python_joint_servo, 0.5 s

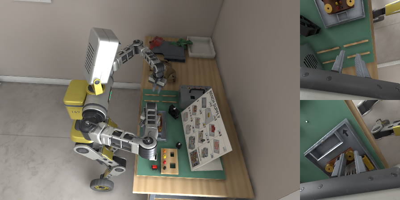R joints 95 22 -104 114 -91 77 24, 347 -34 872, 0 0 -100, -92 39 0, 22. L joints 94 55 -86 117 96 -96 -55, 385 210 964, -1 0 -100, -88 47 0, 28. Torso joints 374. Base. Camera 310 -742 1988, 2 64 -76, 100 3 5
right.servo_j([1.658, 0.380, -1.823, 1.981, -1.585, 1.338, 0.425])
right.gripper.move(0.022)
left.servo_j([1.640, 0.961, -1.495, 2.047, 1.672, -1.672, -0.966])
left.gripper.move(0.028)
torso.move(0.374)
base.move(0.000, 0.000, 0.000)

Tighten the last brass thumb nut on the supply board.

right.servo_j([1.643, 0.383, -1.805, 1.981, -1.594, 1.354, 0.756])
right.gripper.move(0.037)
